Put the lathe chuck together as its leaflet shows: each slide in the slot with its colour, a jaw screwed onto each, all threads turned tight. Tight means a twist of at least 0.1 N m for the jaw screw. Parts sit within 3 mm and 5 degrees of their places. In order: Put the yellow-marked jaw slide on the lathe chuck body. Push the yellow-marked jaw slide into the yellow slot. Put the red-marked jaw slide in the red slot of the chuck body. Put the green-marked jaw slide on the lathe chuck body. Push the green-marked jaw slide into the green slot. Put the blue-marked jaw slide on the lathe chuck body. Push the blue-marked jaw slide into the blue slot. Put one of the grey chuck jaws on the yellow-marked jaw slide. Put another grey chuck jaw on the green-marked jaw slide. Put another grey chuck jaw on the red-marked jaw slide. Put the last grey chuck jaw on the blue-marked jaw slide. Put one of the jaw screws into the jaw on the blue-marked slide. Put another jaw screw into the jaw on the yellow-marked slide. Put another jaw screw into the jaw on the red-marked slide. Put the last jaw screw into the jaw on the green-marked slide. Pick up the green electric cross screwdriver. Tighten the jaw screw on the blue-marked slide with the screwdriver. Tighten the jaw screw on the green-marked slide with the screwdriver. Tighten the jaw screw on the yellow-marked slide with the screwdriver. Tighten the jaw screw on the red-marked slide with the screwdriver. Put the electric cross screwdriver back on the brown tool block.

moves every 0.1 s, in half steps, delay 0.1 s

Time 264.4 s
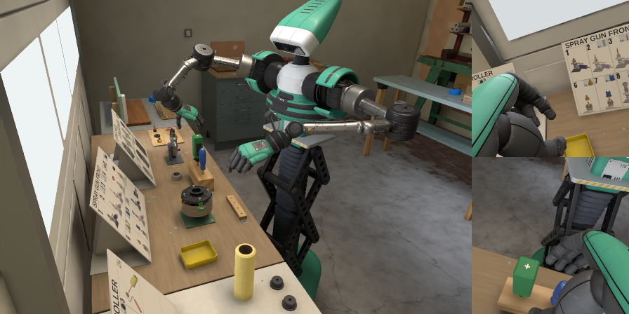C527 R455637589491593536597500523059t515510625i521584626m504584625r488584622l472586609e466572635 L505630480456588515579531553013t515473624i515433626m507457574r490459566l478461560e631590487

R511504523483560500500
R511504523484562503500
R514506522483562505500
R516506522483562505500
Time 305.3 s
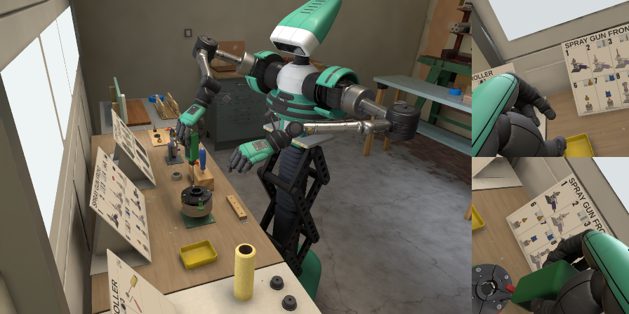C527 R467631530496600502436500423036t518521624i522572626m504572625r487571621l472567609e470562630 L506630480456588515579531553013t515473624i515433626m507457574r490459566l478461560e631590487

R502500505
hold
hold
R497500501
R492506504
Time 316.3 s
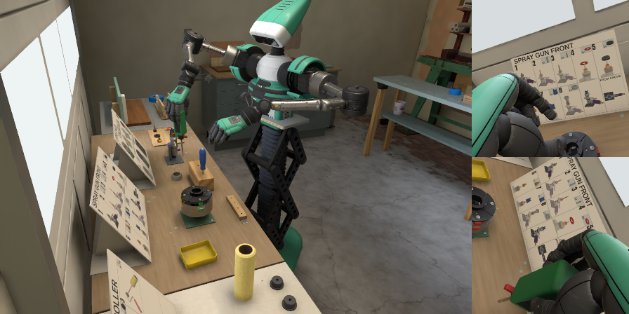C527 R448628585496600502459500409036t518521624i522572626m504573626r486571621l472567609e450564689 L487629533456588515579531553013t515473624i515433626m507457574r490459566l478461560e613590539

hold
hold
hold
hold
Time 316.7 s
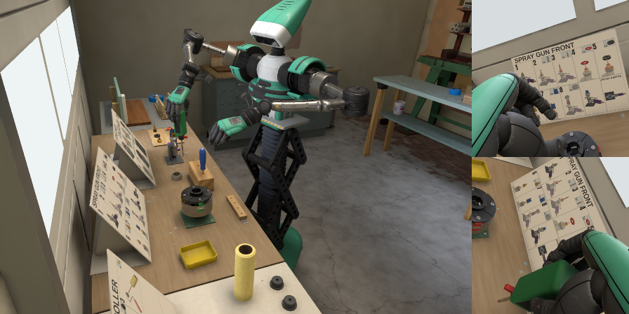C527 R448628584496600502459500409036t518521624i522572626m504573626r486571621l472567609e450564689 L487630532456588515579531553013t515473624i515433626m507457574r490459566l478461560e613590539

hold
hold
R516506514499488502500
R534514531499476502500
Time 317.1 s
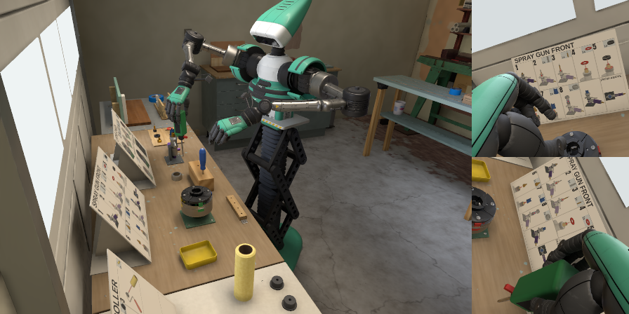C527 R448628584496600502459500409036t518521624i522572626m504573626r486571621l472567609e450564689 L487630532456588515579531553013t515473624i515433626m507457574r490459566l478461560e613590539

R549524547499464504500
R557528554499456504500
R557532554499454504500
R551532547499460502500
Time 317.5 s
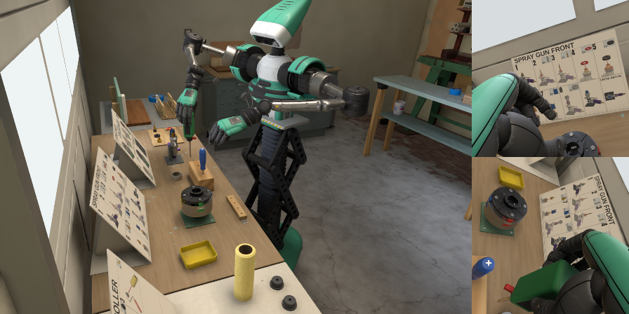C527 R458633594493600499485498401036t518521624i522572626m504573626r486571621l472567609e449567698 L487630532456588515579531553013t515473624i515433626m507457574r490459566l478461560e613590539

R537534534499470502500
R523532519500482500500
R510520508502492501500e499502502
Re501496498
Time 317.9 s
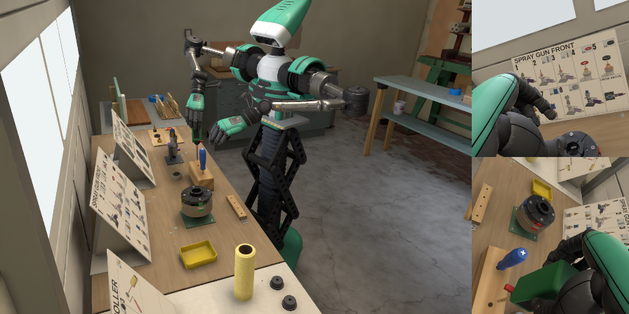C527 R465640600492600497504498400036t518521624i522572626m504573626r486571621l472567609e448571705 L487630532456588515579531553013t515473624i515433626m507457574r490459566l478461560e613590539

R502496501
hold
hold
hold
R499498502
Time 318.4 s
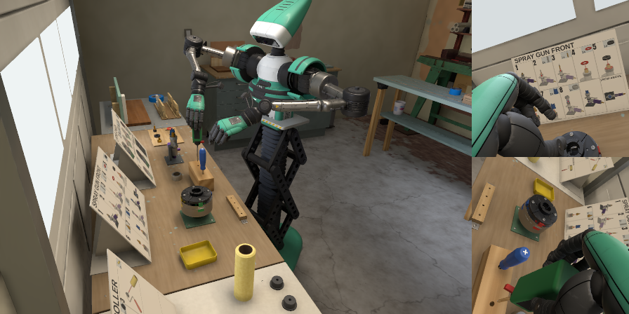C527 R465641600492600498505498400036t518521624i522572626m504573626r486571621l472567609e448571705 L487630532456588515579531553013t515473624i515433626m507457574r490459566l478461560e613590539

hold
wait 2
R501508503498500499500
R502520505
R504526506
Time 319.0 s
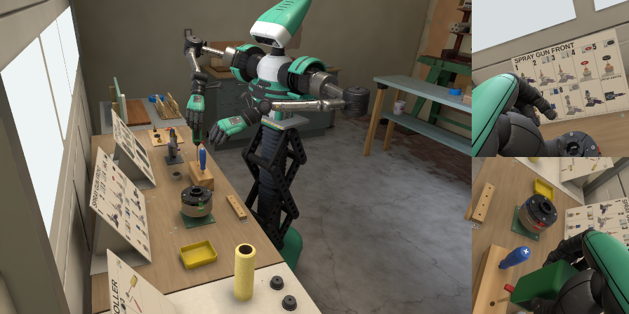C527 R465642601492600497505498400036t518521624i522572626m504573626r486571621l472567609e448571705 L487630532456588515579531553013t515473624i515433626m507457574r490459566l478461560e613590539

R502524505
R501524503
R502522501499500502500
R502512501
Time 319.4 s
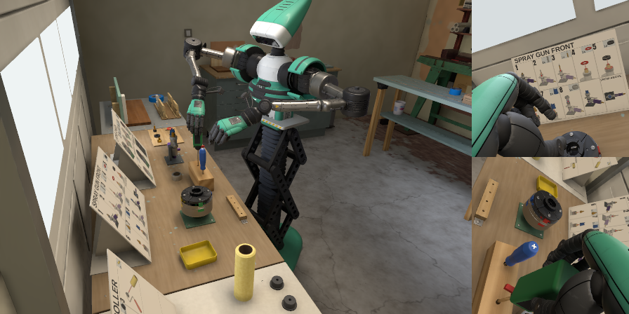C527 R465648601492600497505498400036t518521624i522572626m504573626r486571621l472567609e447574705 L487630532456588515579531553013t515473624i515433626m507457574r490459566l478461560e613590539

hold
hold
R500518500
R500538500e496514486
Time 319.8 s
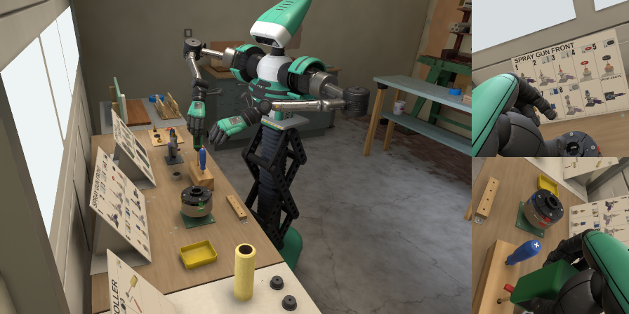C527 R465649601491600497505497400036t518521624i522572626m504573626r486571621l472567609e447575705 L487630532456588515579531553013t515473624i515433626m507457574r490459566l478461560e613590539

R501554503e495520483
R498570506e495528485
R496548499
R499532502
